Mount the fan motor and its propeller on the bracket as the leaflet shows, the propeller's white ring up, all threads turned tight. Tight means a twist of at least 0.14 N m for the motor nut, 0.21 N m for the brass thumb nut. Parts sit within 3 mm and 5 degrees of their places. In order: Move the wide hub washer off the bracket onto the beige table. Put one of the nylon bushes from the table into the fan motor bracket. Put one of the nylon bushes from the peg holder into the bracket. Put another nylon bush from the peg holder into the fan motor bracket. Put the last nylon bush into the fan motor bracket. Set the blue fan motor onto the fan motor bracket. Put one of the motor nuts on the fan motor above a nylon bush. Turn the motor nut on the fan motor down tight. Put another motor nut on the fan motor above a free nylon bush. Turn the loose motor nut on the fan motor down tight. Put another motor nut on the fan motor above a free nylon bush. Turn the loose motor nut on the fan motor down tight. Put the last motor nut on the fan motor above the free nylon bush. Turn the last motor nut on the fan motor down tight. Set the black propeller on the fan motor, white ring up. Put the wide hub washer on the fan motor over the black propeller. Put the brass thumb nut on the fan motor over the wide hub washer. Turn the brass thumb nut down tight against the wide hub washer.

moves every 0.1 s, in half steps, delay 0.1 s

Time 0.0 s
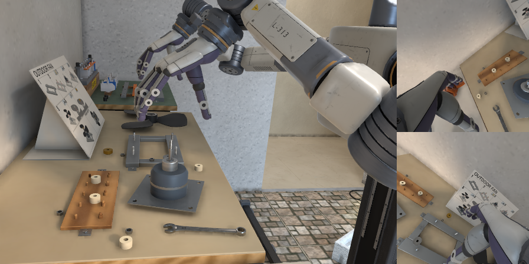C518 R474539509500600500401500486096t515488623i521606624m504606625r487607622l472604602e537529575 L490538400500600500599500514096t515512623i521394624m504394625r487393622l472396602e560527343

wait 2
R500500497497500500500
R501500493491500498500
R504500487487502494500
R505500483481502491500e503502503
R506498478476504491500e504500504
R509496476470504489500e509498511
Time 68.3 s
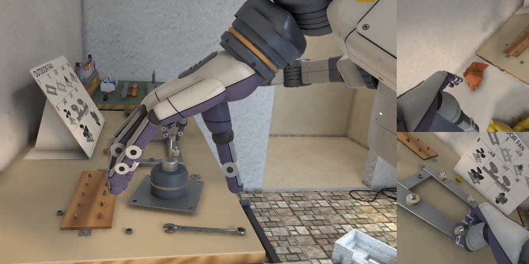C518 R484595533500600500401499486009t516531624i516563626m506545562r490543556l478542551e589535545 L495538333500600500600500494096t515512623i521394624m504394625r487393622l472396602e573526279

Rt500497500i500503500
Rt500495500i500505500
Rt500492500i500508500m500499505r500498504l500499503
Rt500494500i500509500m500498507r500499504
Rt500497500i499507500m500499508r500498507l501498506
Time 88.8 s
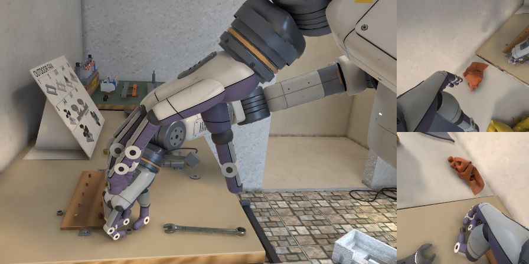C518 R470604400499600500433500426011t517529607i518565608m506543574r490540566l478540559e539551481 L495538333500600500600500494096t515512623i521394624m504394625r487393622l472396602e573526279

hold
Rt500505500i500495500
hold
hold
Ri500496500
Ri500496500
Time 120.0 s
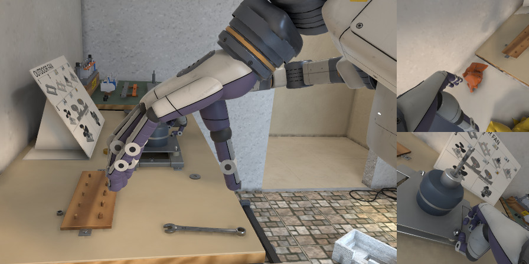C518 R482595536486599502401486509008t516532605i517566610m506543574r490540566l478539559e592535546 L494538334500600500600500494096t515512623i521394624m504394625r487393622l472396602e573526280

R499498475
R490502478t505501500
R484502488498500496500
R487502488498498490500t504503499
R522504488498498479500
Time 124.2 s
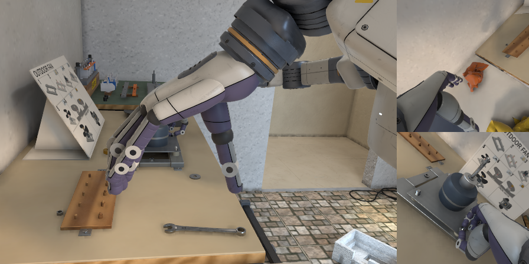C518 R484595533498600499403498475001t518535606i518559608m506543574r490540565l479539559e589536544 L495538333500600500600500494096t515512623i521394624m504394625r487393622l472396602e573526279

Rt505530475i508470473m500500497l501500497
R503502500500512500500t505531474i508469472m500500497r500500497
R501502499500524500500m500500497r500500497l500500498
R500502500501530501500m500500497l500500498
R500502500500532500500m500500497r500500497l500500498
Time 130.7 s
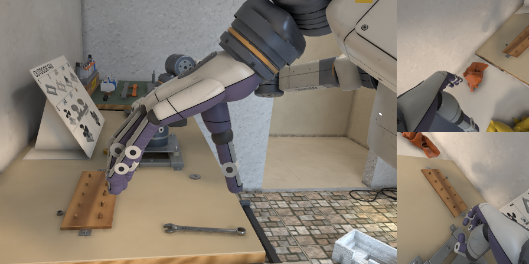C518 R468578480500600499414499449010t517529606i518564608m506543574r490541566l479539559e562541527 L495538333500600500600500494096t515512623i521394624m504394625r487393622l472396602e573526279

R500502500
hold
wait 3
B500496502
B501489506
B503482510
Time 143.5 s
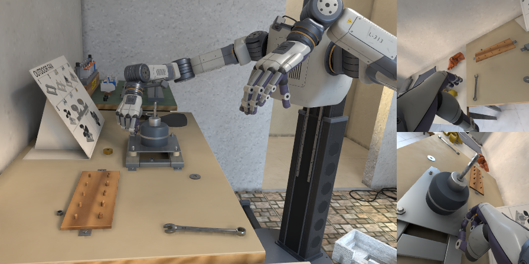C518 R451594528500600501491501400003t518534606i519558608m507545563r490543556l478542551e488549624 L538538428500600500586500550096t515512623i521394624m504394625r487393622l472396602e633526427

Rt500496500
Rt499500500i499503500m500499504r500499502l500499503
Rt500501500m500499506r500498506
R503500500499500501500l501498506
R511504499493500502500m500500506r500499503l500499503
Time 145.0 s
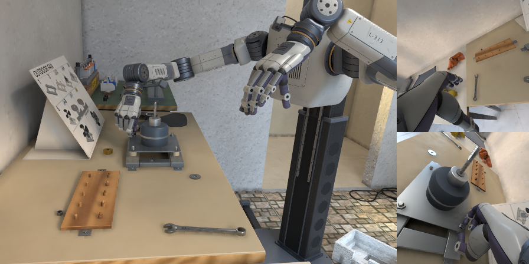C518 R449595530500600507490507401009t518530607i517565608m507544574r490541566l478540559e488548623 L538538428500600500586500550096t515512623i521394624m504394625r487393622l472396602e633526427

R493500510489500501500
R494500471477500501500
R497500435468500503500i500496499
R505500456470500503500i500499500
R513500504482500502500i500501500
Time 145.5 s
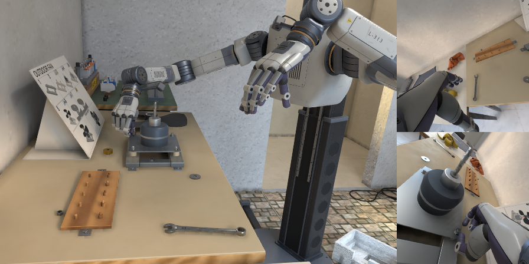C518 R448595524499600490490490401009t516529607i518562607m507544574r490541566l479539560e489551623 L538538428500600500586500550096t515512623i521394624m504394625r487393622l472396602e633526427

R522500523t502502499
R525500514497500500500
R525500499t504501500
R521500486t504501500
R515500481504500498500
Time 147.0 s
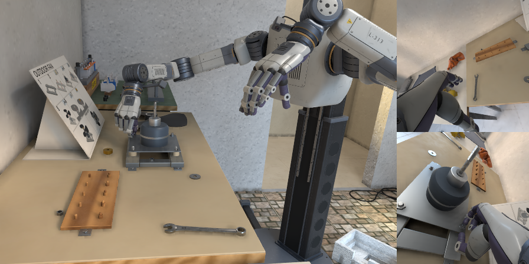C518 R449595531501600507490507401009t517531606i517565609m507544574r490541566l479539560e488548623 L538538428500600500586500550096t515512623i521394624m504394625r487393622l472396602e633526427

R495500509490500502500i500497499
R497502468476500503500
R498502434468500503500i500497499
R505500456470500503500
R513498504482500502500t501501500i500500499
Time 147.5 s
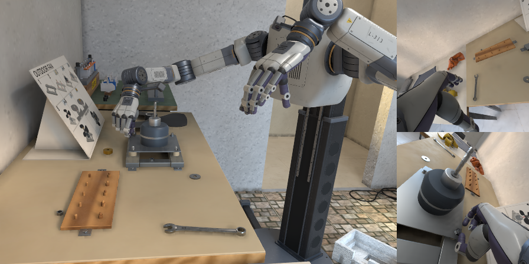C518 R448595523499599489490489401008t515530606i518562608m507544574r490541566l479539560e490552623 L538538428500600500586500550096t515512623i521394624m504394625r487393622l472396602e633526427

R521500522492500500500i500501500
R525500514t504500501
R525500499t505500500
R521500486
R513500482504500501500t503501499
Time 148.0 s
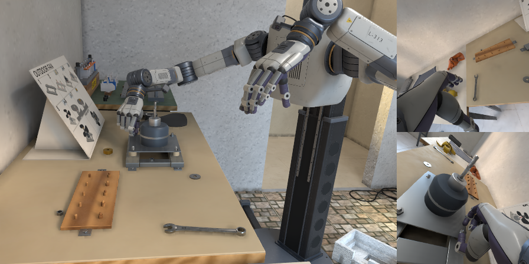C518 R452595526498599485490485402009t518530607i518563608m507544574r490541566l479539560e491553629 L538538428500600500586500550096t515512623i521394624m504394625r487393622l472396602e633526427

R508500485508500500500
R499500510514500499500t500502500
R493500534518500498500t499502500
R487500529
R487500505t498500500
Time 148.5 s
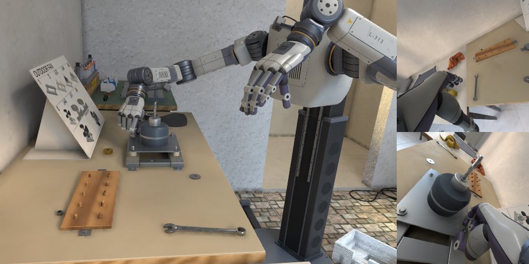C518 R452595528499600495490495401007t519532606i518563608m507544574r490541566l479539560e490551627 L538538428500600500586500550096t515512623i521394624m504394625r487393622l472396602e633526427

R491500492
Rt499499500
hold
hold
hold
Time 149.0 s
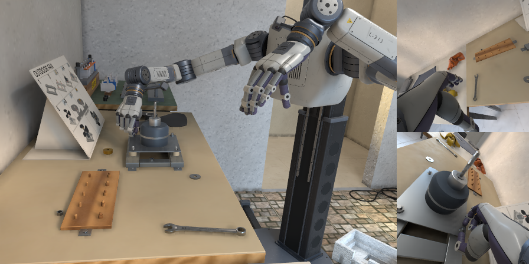C518 R451595528499600495490495401008t518531606i518563608m507544574r490541566l479539560e490551626 L538538428500600500586500550096t515512623i521394624m504394625r487393622l472396602e633526427

hold
R513502501503500500500
R524502503
R519500520510500498500
R504498534515500498500
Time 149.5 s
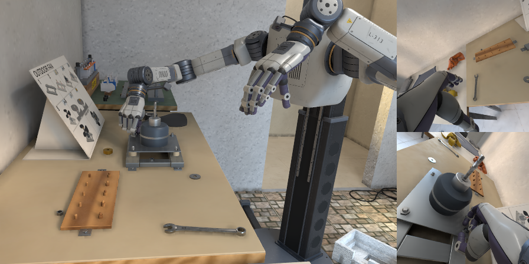C518 R454595529500600498490498400008t518531606i518563608m507544574r490541566l479539560e490551628 L538538428500600500586500550096t515512623i521394624m504394625r487393622l472396602e633526427

R491498516517500499500
R485500489514500499500
R478500483i500499500
R474500493503500500500
R475502504
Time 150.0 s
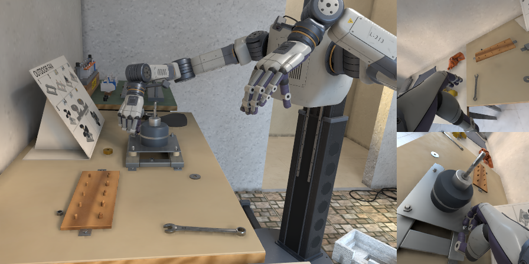C518 R451595530501600507491508401008t518531606i518564608m507544574r490541566l479539560e488549623 L539538427500600500586500550096t515512623i521394624m504394625r487393622l472396602e633526427

R481502512
R488500516494500500500i500497499
R492500512489500501500
R494502471477500501500i500496499e504510501
R497500435468500503500i500495498
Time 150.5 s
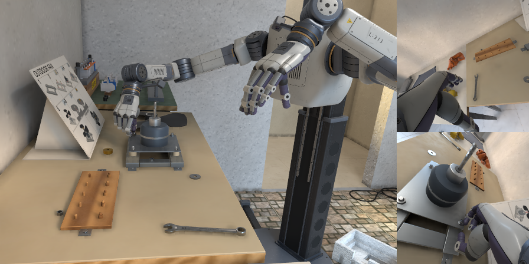C518 R448595530500600500491500400008t518531606i518564608m507544574r490541566l479539560e489550625 L538538428500600500586500550096t515512623i521394624m504394625r487393622l472396602e633526427

R504500455470500503500i500498499
R513500504482500502500i500501500
R521500522492500500500
R525500514
R524500497t504500500
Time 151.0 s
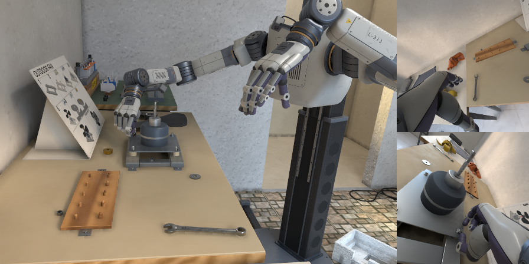C518 R450595527499599486491486401008t516530607i518563608m507544574r490541566l479539560e491552628 L538538428500600500586500550096t515512623i521394624m504394625r487393622l472396602e633526427

R519500488
R513500482504500501500
R507500490510500501500t501501499
R506500529523500499500
R502500566532500497500t499502499
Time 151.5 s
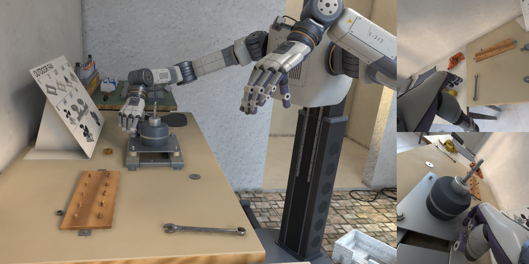C518 R453595526499600493491492401008t519531606i518563608m507544574r490541566l479539560e490551627 L538538428500600500586500550096t515512623i521394624m504394625r487393622l472396602e633526427

R496500545530500497500t499501500
R487500496518500498500
R478500477510502498500t499499501
R472502486i499500500
R469498501i499502501
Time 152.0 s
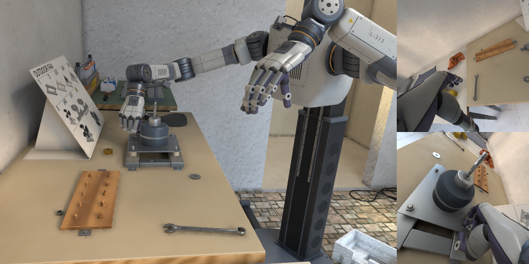C518 R453595530502600508492508401006t518531607i519560606m507544574r490541566l479539560e488549623 L539538428500600500586500550096t515512623i521394624m504394625r487393622l472396602e633526427

R467498513497502503500i498503502
R470502521496502502500i499501501
R489504512490500499500i500498500
R497500470477500501500i500497499
R500500432468500503500
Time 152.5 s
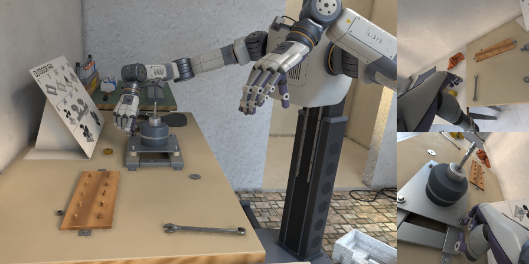C518 R448595532500600503491503400009t518530607i517565609m507544574r490541566l479539560e488549625 L538538428500600500586500550096t515512623i521394624m504394625r487393622l472396602e633526427

R504500455470500503500i500498499
R511502502480500501500
R521502525t503503499
R525500514
R524500497
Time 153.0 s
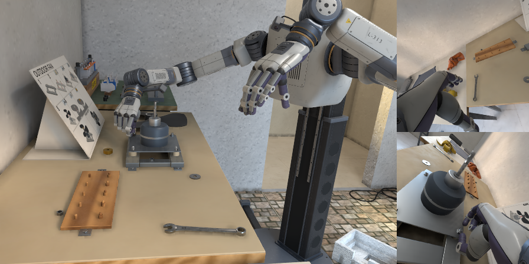C518 R450595527499599486491486401008t515530606i518563608m507544574r490541566l479539560e491553627 L538538428500600500586500550096t515512623i521394624m504394625r487393622l472396602e633526427

R516500488t503502499
R512502484504500501500
R506500487508500500500t502503499
R502500510514500499500
R492500533517502499500
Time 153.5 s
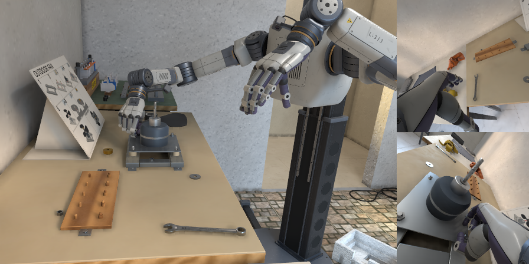C518 R453595525499599489491489401008t520531606i518563608m507544574r490541566l479539560e491553627 L538538428500600500586500550096t515512623i521394624m504394625r487393622l472396602e633526427

R489502527513500498500t499501500e493482507
R486500506t498499500
R490498493
hold
hold
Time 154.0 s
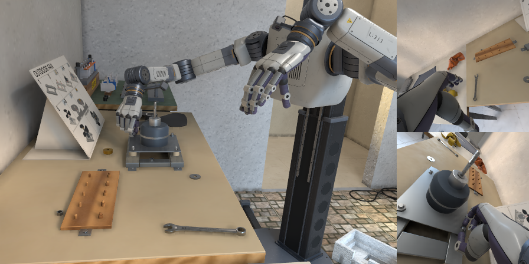C518 R451595528500600496491496400007t518531606i518563608m507544574r490541566l479539560e489550626 L538538428500600500586500550096t515512623i521394624m504394625r487393622l472396602e633527427

hold
R513500498499502501500
R523502499501502501500
R519502518507500501500
R506500532514500499500
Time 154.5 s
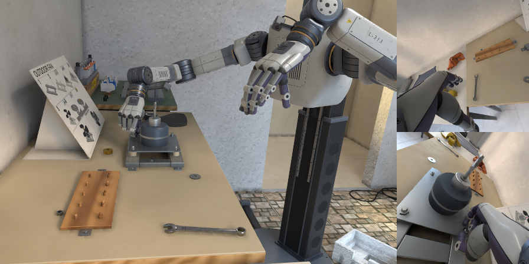C518 R454595529499600498490498401007t518531606i518563608m507544574r490541566l479539560e490550628 L538538428500600500586500550096t515512623i521394624m504394625r487393622l472396602e633527427

R492500517515500498500
R485500492514500499500
R477500484508500500500
R473500491
R469500504i499503501
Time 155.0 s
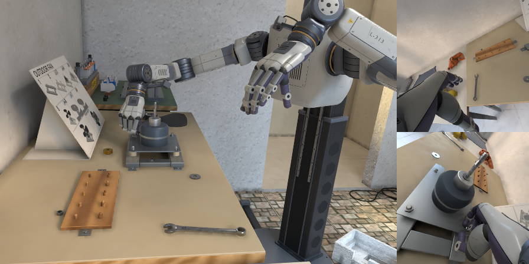C518 R453595530501600507491507401006t518531606i518561607m507544574r490541566l479539560e488549624 L539538428500600500586500550096t515512623i521394624m504394625r487393622l472396602e633527427

R468500514i499502501
R482502516496502499500
R492500512490502502500
R499500469477500501500i500498499
R497500432468498503500
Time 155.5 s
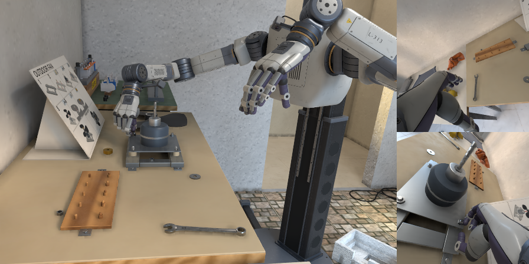C518 R448595532500600503490503401008t518531606i517565608m507544574r490541566l479539560e488549625 L538538428500600500586500550096t515512623i521394624m504394625r487393622l472396602e633527427

R504502455470500503500
R513502501482500502500i500499500
R522500523492500500500t502501500
R525500514t503500501
R525500499t504500501
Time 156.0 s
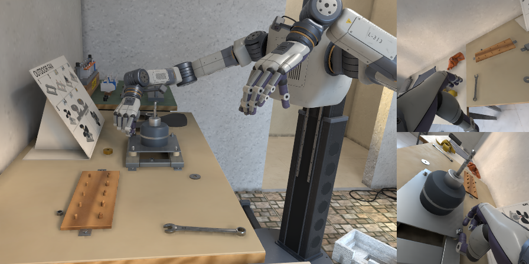C518 R450595526498599485490485402008t515530606i518563608m507544574r490541566l479539560e491554628 L538538428500600500586500550096t515512623i521394624m504394625r487393622l472396602e633527427

R519500488t504501500
R513502482506500500500
R509502487511500499500
R507502528523500499500
R503502565532500497500t500502500
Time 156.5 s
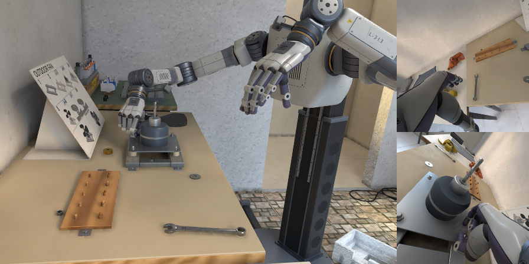C518 R453595525498599490490490401009t519530607i518563608m507544574r490541566l479539560e491553627 L539538428500600500586500550096t515512623i521394624m504394625r487393622l472396602e633527427

R496500545530500497500t499501500
R487498496518500498500t498500500
R476500478
R471502487503502500500
R469502504
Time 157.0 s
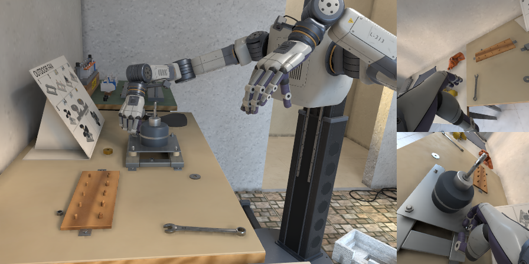C518 R453595530501600506491506401006t518531606i519561606m507544574r490541566l479539560e489550624 L539538428500600500586500550096t515512623i521394624m504394625r487393622l472396602e633527427

R470502516i499501501
R484502518497500500500
R493500510490500502500e505498521
R496500469477500501500
R497502432468500503500i500497499
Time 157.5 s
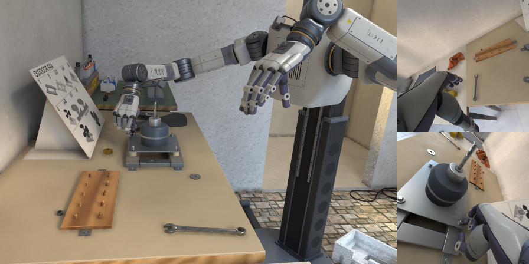C518 R448595531500600503490503401008t517531606i517565608m507544574r490541566l479539560e489549625 L538538428500600500586500550096t515512623i521394624m504394625r487393622l472396602e633527427

R505502453470500503500
R513502504482500502500i500499500
R521500525492500500500
R525500514t504499500
R527500497
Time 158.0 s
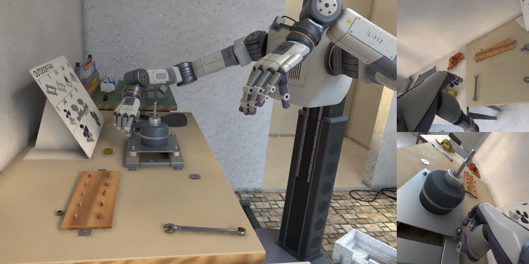C518 R449595526498599486490485402008t513531606i518563608m507544574r490541566l479539560e491553627 L538538428500600500586500550096t515512623i521394624m504394625r487393622l472396602e633526427

R524502489t506500500
R516502482503500500500t504501500
R512502481508500500500
R507504501515498498500t503503499
R496504526518500498500
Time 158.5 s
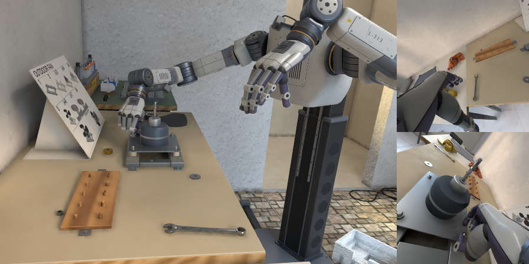C518 R453595525498600491490491401008t520530607i518563608m507544574r490541566l479539560e490553626 L539538428500600500586500550096t515512623i521394624m504394625r487393622l472396602e633526427

R487500526t500502499
R486498509
R491498495t498500500
hold
Rt498499501
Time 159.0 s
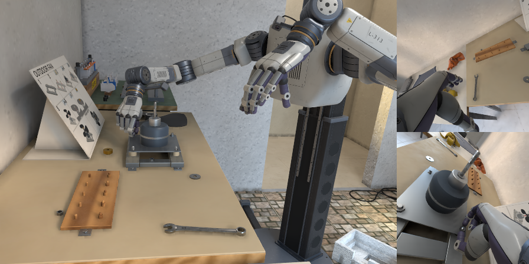C518 R451595528499600496490495401007t519532606i518563608m507544574r490541566l479539560e490551626 L538538428500600500586500550096t515512623i521394624m504394625r487393622l472396602e633526427

Rt499499500
hold
hold
R513502501503498500500
R524502503
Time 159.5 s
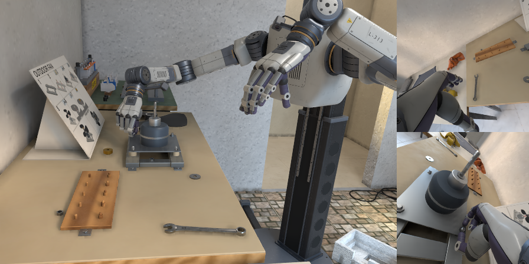C518 R451595528499600496490496401007t518531606i518563608m507544574r490541566l479539560e490551626 L538538428500600500586500550096t515512623i521394624m504394625r487393622l472396602e633526427

R519500520510498498500
R504500534515500498500
R491498519515500498500
R484502491513500498500
R477502484508502500500
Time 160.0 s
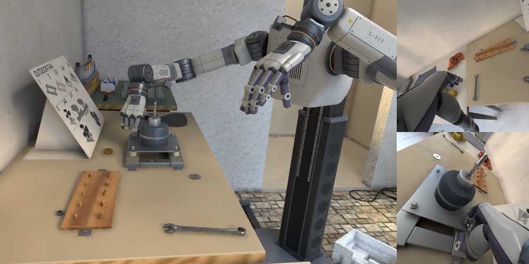C518 R454595532501600505491505400007t518531606i518562608m507544574r490541566l479539560e489550627 L539538428500600500586500550096t515512623i521394624m504394625r487393622l472396602e633526427

R473502491
R471504506i499504502
R465502514499502501500i498505502
R464502521496502502500i498505502
R470506518492502500500i499501501
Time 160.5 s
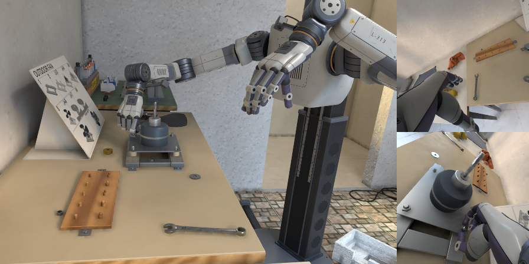C518 R449595531500600507491506401009t518531606i517567609m507544574r490541566l479539560e488549624 L539538427500600500586500550096t515512623i521394624m504394625r487393622l472396602e633526427

R490506472479500500500i500498500
R500500435468500503500i500498500e505522480
R508500453470500503500i500498500
R511500502480502501500
R519502520i500498499
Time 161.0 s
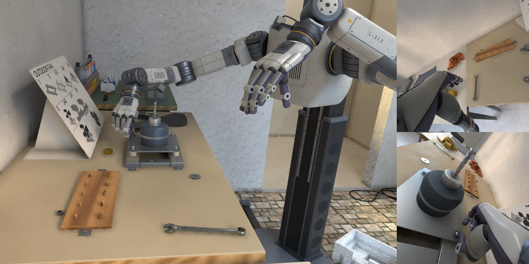C518 R448595525499599487491487401009t515530606i517564608m507544574r490541566l479539560e490553625 L538539428500600500586500550096t515512623i521394624m504394625r487393622l472396602e633526427

R525500514497500500500t504501500
R525500499
R522502490t505502500
R512502484504500498500t503503500
R509502487510500498500t503503499
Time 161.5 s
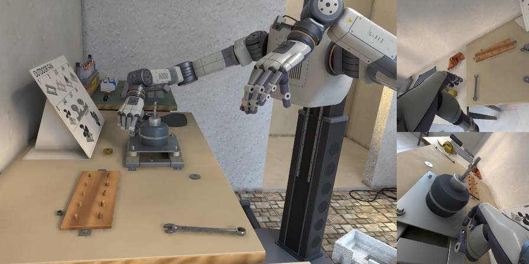C518 R452595526498599486491486401010t517529607i518563608m507544574r490541566l479539560e491553628 L539538428500600500586500550096t515512623i521394624m504394625r487393622l472396602e633526427

R507504525523500499500t502504499
R503502565532500497500
R495500547530500497500t499501500
R487498496518500498500t498499500
R476502478t498498500
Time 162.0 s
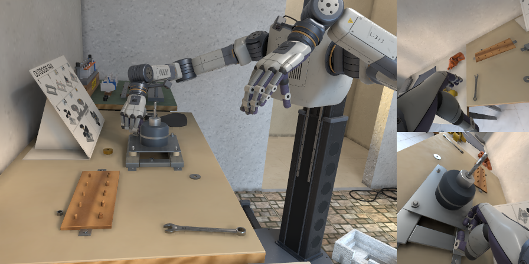C518 R454595532501600506492506401005t519533606i518561606m507544574r490541566l479539560e489549626 L539538428500600500586500550096t515512623i521394624m504394625r487393622l472396602e633526427

R472502486
R469502501501502501500i499505503
R465500512i498507504
R464502519496504502500i498508505
R461502519490504502500i497508505
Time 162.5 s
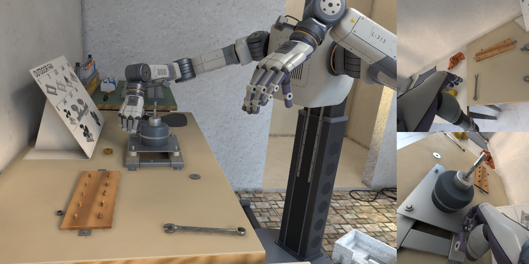C518 R453595530501600507493508401006t518531606i519560605m507544574r490541566l479539560e488549623 L540538428499600500586501550096t515512623i521394624m504394625r487393622l472396602e633526427

R464504497485504502500
R469506477483506504500i497506504
R475504480487506502500i497508505
R484504496i496508504
R509502502i500499499
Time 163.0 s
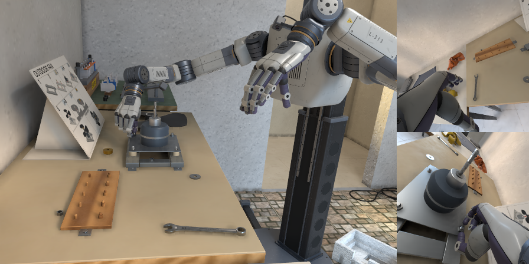C518 R449595528499600497491497400009t518531606i517566609m507544574r490541566l479539560e489551625 L538539428500600500586500550096t515512623i521394624m504394625r487393622l472396602e633526427

Ri500498499
hold
Ri501497499
hold
R500500500
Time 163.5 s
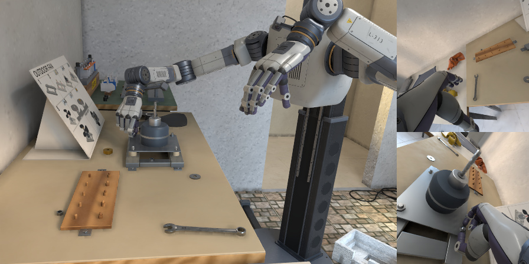C518 R451595528500600497491497400008t518531606i518564608m507544574r490541566l479539560e490551626 L538538428500600500586500550096t515512623i521394624m504394625r487393622l472396602e633526427

Rt500498500i500501499
R500498500500498500500
R500496500501496499500
hold
hold
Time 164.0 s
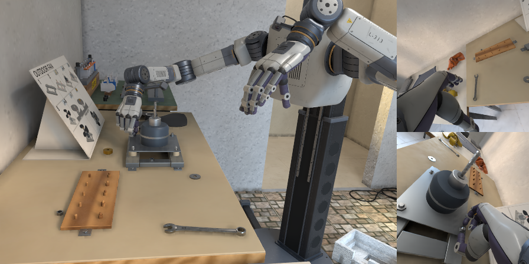C518 R451595528500600497492497400010t518529606i518564607m507544574r490541566l479539560e490551625 L538538428500600500586500550096t515512623i521394624m504394625r487393622l472396602e633526427

hold
R499502499
R497504497t500505500i500496500
hold
Ri500496500
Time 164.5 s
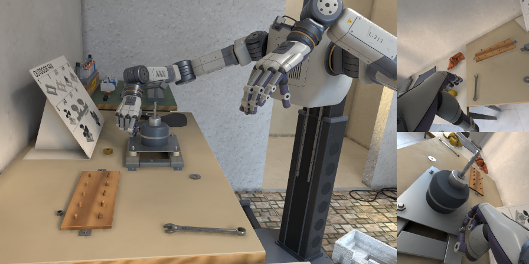C518 R451595528500600497493498400008t518531606i518563607m507544574r490541566l479539560e489551625 L538538428500600500586500550096t515512623i521394624m504394625r487393622l472396602e633526427

Ri501496500
Rt500501500i501496500
Rt500502500i501496500
Rt500503500i500501500
Rt500504497i500495497
Rt502517489i503483488m500500498r500500498l500500498
Rt502516490i503483490m500500497r500500497
R500500500500502500500t502517490i504482489m500500497l501500497
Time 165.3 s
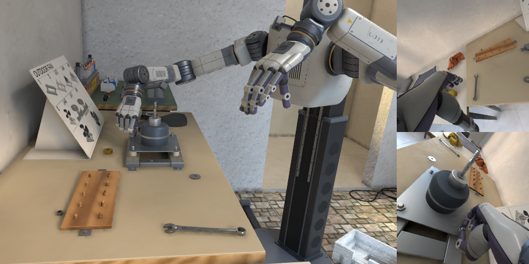C518 R451595528500600497493497400001t518535606i519559607m507544573r490540565l479539559e489551625 L538538428500600500586500550096t515512623i521394624m504394625r487393622l472396602e633526427

R500500500500512500500m500500497r500500497
R500502500500522500500t502518489i504481488m500500497r500500497l501500498
R500502500500528500500t502519488i504481487m500500497l500501498
R500502500500530500500
R500502500500530500500t503520487i505480486m500500498r500501498l500501499
